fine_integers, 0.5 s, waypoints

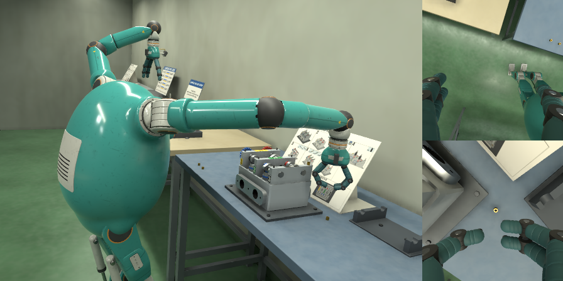R 489 -564 976, 0 1 -100, 59 -81 -1, 20, tips 0 -19 129, 12 18 130, -12 18 130. L 337 430 1255, 0 0 -100, 0 -100 0, 126, tips 0 75 145, 12 -74 147, -12 -74 147. Base. Camera -558 -1203 1400, 61 76 -24, 79 -61 7
48944,-56392,97573,-29809,-9674,-102,2042,0,-1945,12920,1151,1809,13029,-1152,1806,13018,33726,42970,125534,31393,13,50,12610,0,7512,14546,1151,-7405,14655,-1152,-7405,14655,0,0,0

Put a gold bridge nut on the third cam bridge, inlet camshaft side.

48981,-57011,91366,-25505,-18352,-57,2041,0,-1937,12922,1151,1747,13015,-1151,1817,13011,33714,42953,125538,31396,12,45,12610,0,7513,14545,1151,-7405,14655,-1152,-7406,14654,5,-13,-2
